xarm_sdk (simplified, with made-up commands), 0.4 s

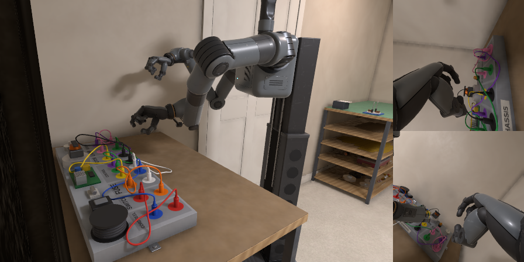R 530 -103 334, 38 40 -83, 61 57 55, 9, tips 17 29 108, 26 64 109, 6 44 75, -13 40 67. L 590 108 144, 63 53 -56, -78 46 -43, 18, tips 17 -23 108, 26 -70 109, 6 -44 75, -13 -40 67. Base. Camera 498 1039 408, -15 -95 -28, -99 15 4
right.set_servo_cartesian([529.7, -103.2, 333.9, 146.5, -1.6, 134.0])
right.set_gripper_position(78)
right.move_thumb(17.2, 28.7, 108.0)
right.move_index(25.5, 64.2, 108.9)
right.move_middle(5.6, 43.8, 75.0)
right.move_ring(-13.1, 40.4, 66.8)
left.set_servo_cartesian([589.7, 107.7, 144.3, -142.8, 44.9, -92.5])
left.set_gripper_position(158)
left.move_thumb(17.2, -22.6, 107.6)
left.move_index(26.1, -69.8, 109.1)
left.move_middle(5.6, -44.1, 75.1)
left.move_ring(-13.1, -40.1, 67.3)
base.move(0.0, 0.0, 0.0)

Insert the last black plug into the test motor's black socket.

right.set_servo_cartesian([529.6, -103.0, 334.7, 146.5, -1.5, 134.0])
right.set_gripper_position(81)
right.move_thumb(17.2, 28.8, 108.0)
right.move_index(25.2, 64.2, 109.5)
right.move_middle(5.6, 44.2, 75.1)
left.set_servo_cartesian([508.9, 113.6, 160.8, -142.7, 45.0, -88.0])
left.set_gripper_position(157)
left.move_thumb(17.3, -22.4, 107.7)
left.move_index(26.5, -70.2, 108.4)
left.move_middle(5.6, -44.1, 75.0)
left.move_ring(-13.3, -40.1, 67.9)
base.move(0.1, 0.0, 0.0)
